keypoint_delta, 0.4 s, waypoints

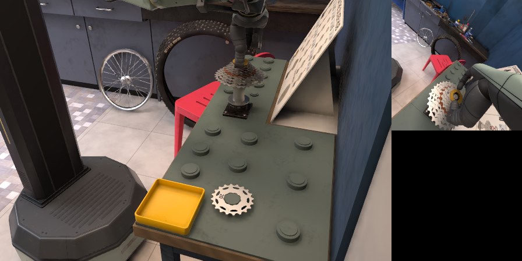R 106 384 852, 1 100 0, 19 0 98, 20, tips 23 29 129, 23 82 131, 8 54 76, -14 51 68. Camera 530, -1 57 82, 100 3 0

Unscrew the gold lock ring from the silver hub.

R500500500499500495501500505t500498500i499503499m500499509r500498508
